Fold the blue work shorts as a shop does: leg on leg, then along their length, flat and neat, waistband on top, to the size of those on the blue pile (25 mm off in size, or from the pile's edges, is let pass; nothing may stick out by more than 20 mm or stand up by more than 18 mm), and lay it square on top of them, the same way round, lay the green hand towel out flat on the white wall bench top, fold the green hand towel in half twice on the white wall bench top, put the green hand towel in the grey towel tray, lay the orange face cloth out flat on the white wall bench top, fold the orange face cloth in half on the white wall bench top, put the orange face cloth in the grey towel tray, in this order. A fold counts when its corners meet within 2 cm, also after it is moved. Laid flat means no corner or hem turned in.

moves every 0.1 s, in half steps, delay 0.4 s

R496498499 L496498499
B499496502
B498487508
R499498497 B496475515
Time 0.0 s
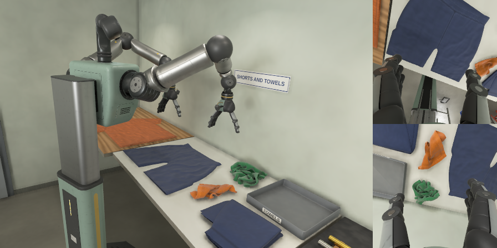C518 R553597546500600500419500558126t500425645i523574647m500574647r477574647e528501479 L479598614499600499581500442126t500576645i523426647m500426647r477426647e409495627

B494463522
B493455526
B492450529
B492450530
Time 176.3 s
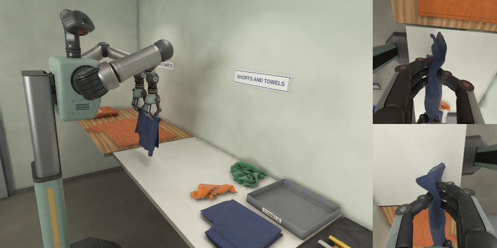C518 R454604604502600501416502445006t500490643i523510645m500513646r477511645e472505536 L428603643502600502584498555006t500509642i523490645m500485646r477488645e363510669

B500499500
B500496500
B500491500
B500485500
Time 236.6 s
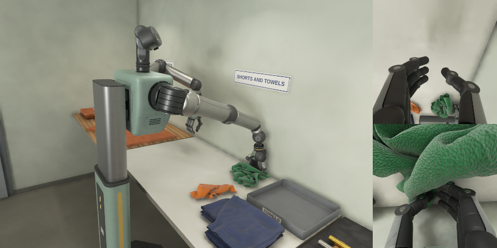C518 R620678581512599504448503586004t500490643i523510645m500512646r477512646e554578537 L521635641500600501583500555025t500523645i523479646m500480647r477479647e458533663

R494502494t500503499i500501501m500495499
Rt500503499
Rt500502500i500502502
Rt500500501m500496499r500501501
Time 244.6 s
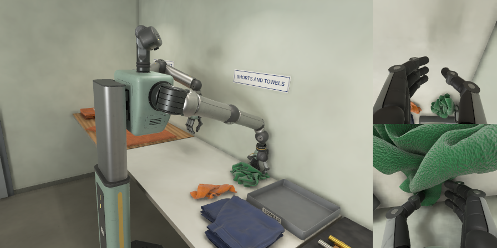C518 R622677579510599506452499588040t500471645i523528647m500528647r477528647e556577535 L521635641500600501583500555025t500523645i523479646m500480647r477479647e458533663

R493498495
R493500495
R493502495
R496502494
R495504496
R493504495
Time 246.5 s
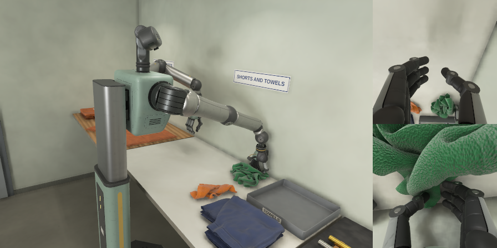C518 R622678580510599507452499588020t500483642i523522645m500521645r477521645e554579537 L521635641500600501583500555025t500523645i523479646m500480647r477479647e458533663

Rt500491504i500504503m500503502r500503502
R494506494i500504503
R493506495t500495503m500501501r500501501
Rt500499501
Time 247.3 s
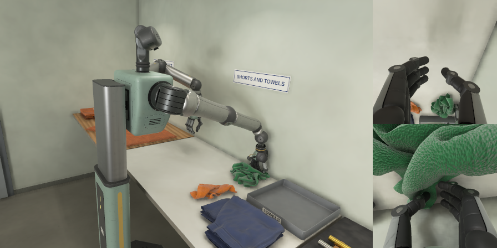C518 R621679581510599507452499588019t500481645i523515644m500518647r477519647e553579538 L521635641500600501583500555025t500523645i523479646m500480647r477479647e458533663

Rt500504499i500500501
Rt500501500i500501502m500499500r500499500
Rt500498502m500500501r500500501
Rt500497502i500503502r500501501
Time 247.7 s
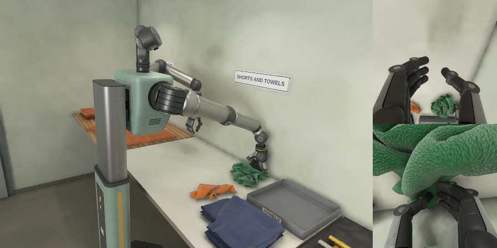C518 R621679581510599507452499588005t500490642i523513643m500513645r477513645e553580538 L521635641500600501583500555025t500523645i523479646m500480647r477479647e458533663

Rt500496502i500503502
hold
Ri500503503
Rt500497501m500501500
Rr500501501
Rt500498502m500500501
Rt500497501m500502501r500502501
R497506490t500502500i500502502m500499500r500499500
R495504490t500506498i500500501m500496499r500496499
Rt500510496i500498500m500494498r500494498
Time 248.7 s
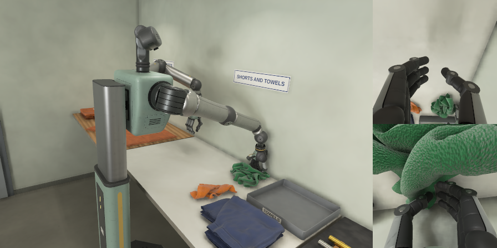C518 R621679581510599507452499588009t500487644i523512645m500514647r477514647e553579538 L521635641500600501583500555025t500523645i523479646m500480647r477479647e458533663

Rt500511495i500495499m500493497r500493497
Rt500511495i500494499m500494498r500493498
R496504492m500495498
Rt500507497i500496500m500494498r500496499
Rt500508497i500497500m500492498r500497499
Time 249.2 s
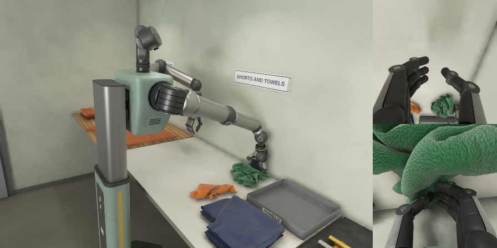C518 R621679581510599507452499588000t500494641i523510644m500509645r477509645e553579538 L521635641500600501583500555025t500523645i523479646m500480647r477479647e458533663

Rm500492497r500497499
R494504494t500508496i500499500m500491497
Rt500508496i500499500m500490496r500498499
Ri500499501m500489496r500498500
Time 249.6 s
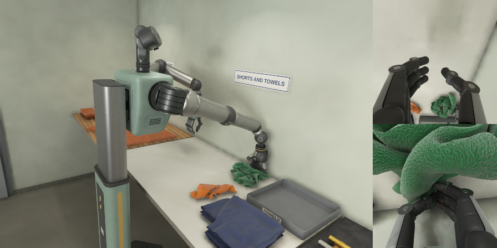C518 R621679581510599506452499588000t500498640i523505643m500510645r477504644e553580538 L521635641500600501583500555025t500523645i523479646m500480647r477479647e458533663

hold
R496504492
Rt500508496i500500501r500499500
hold
Ri500500501m500488496
Rt500508496r500499500
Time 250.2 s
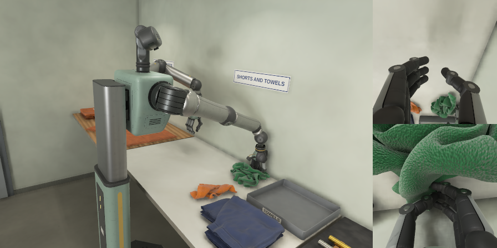C518 R621679581510599506452499588000t500499640i523502642m500511646r477501643e553580538 L521635641500600501583500555025t500523645i523479646m500480647r477479647e458533663

hold
R496498494
R494498494t500504498i500503502m500491497r500502501e506494494
R493498491t500495502i500506503m500495498r500507502e513490488
R490490488t500487504i500512504m500502499r500513503e522482480
R487478489t500489504i500509504m500499500r500508503e528476476
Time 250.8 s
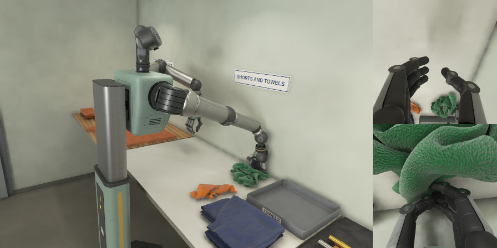C518 R621679581510599506452499588000t500500640i523501642m500511647r477499643e553580538 L521635641500600501583500555025t500523645i523479646m500480647r477479647e458533663

R487466489500502500500t500487503i500512503m500503500r500508502e532470471
R485460488497504501500t500494502i500505502m500501501r500503501e526466469
R480452491497508501500t500494500i500505500m500505500r500506500e524464470
R476446491499510502500t500498500i500501500m500502500r500502500e524464470
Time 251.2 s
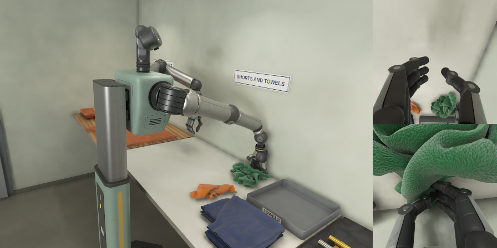C518 R621678580510599506452499588000t500493643i523507645m500511646r477508645e556577535 L521635641500600501583500555025t500523645i523479646m500480647r477479647e458533663

R474444495499512504500t500496500i500503500m500505500r500505500e514466479
R472450496499512504500t500493500i500506500m500507500r500507500
R470462500497514503500t500490500i500510500m500510500r500510500
R472472501499518504500t500489500i500511500m500511500r500511500
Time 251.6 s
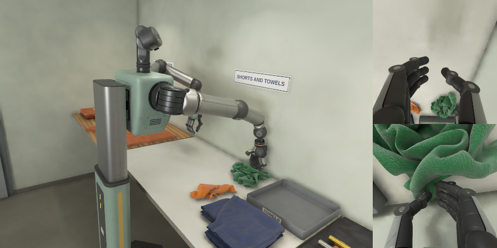C518 R617667579510599505457500590012t500484645i523515647m500514647r477514646e565566523 L521635641500600501583500555025t500523645i523479646m500480647r477479647e458532663

R471484504499524504500t500488500i500512500m500511500r500512500
R473490505499528502500t500488500i500512500m500512500r500512500
R469492510501528503500t500487500i500512500m500512500r500512500
R468492512501530503500t500490500i500510500m500510500r500509500e494498517
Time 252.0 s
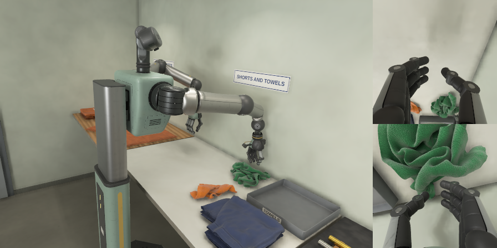C518 R611659580508600503467500595030t500476645i523523647m500523647r477523647e567561520 L521635641500600501583500555025t500523645i523479646m500480647r477479647e457533663

R467492514499532502500t500493500m500506500r500506500e490494522
R469492516499530502500e490490528
R468496518501530504500e488492528
R469494521501530503500e489490530
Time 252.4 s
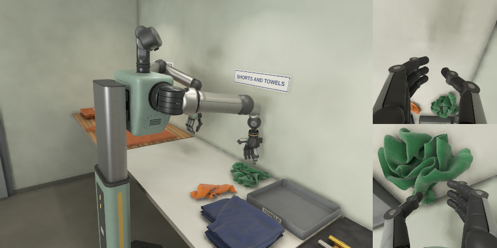C518 R606657582506600501489500599056t500463645i523536647m500537647r477536647e567560520 L521635641500600501583500555025t500523645i523479646m500480647r477479647e458533663

R472496520499530502500e484494532
R474496520501530503500
R477498522501530503500
R478502520501530503500e484502532
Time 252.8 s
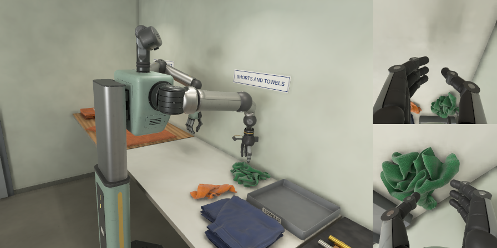C518 R600656586504600500510500600062t500460645i523539647m500539647r477539647e566558523 L521635641500600501583500555025t500523645i523479646m500480647r477479647e458533663

R480508520502528501500
R480512520502526501500
R481520518500524500500
R483522517500522500500
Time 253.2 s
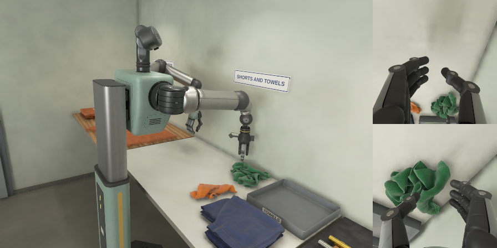C518 R594656591502600499535500594062t500459645i523540647m500539647r477539647e563558530 L521635641500600501583500555025t500523645i523479646m500480647r477479647e458533663

R486520516502520501500
R490516511502516501500
R491512507502512501500
R490512503500510500500
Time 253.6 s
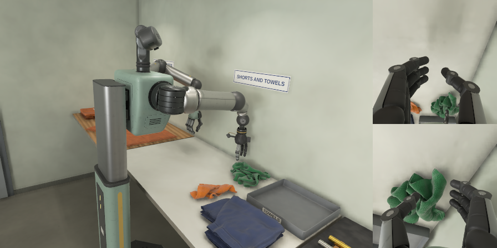C518 R591660596501600499550500587062t500459645i523540647m500539647r477539647e560560533 L521635641500600501583500555025t500523645i523479646m500480647r477479647e458533663

R493508502500508500500
R496504501
hold
R497498497
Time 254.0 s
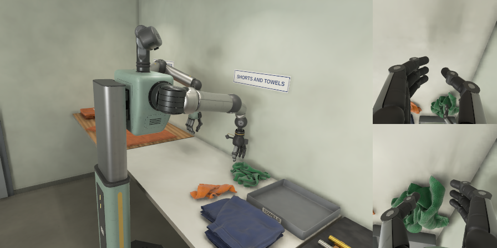C518 R589664599500600499561500580062t500459645i523540647m500539647r477539647e557565538 L521635641500600501583500555025t500523645i523479646m500480647r477479647e458533663

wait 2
R499504496500502500500t500502500i500499500m500499500r500499500
R499510496500504500500t500505500i500497500m500497500r500497500
R500520494500504500500t500501500i500499500m500499500r500499500
R500526494502506501500i500499500
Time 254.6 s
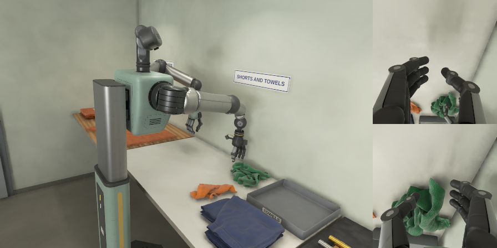C518 R588665600500600500562500578062t500459645i523540647m500539647r477539647e556565539 L521635641500600501583500555025t500523645i523479646m500480647r477479647e458533663

R502530494503508499500
R502530494501508498500
R503530492500508500500
R502528494502508501500
